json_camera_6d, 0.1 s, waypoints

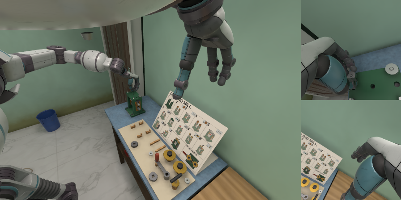R 123 -40 337, 1 83 56, 83 -32 45, 119, tips 21 -14 152, 30 130 154, 6 130 155. L -135 -91 1102, 0 83 56, -62 44 -65, 15, tips 22 -40 153, 34 -75 155, 8 -75 154. Camera 721, -1 -83 -56
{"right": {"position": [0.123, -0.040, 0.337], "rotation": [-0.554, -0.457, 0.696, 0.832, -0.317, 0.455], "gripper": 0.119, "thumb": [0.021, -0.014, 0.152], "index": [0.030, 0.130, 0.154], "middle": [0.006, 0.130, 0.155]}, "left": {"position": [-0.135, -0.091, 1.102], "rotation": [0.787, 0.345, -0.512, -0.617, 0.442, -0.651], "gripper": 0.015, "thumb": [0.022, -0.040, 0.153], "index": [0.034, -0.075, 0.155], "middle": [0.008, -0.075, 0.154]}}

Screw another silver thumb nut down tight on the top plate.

{"right": {"position": [0.122, -0.040, 0.337], "rotation": [-0.553, -0.458, 0.696, 0.833, -0.314, 0.455], "gripper": 0.119, "thumb": [0.021, -0.014, 0.152], "index": [0.030, 0.130, 0.154], "middle": [0.006, 0.130, 0.155]}, "left": {"position": [-0.135, -0.092, 1.102], "rotation": [0.628, 0.429, -0.649, -0.778, 0.351, -0.520], "gripper": 0.000, "thumb": [0.024, -0.066, 0.144], "index": [0.032, -0.062, 0.150], "middle": [0.008, -0.064, 0.149]}}
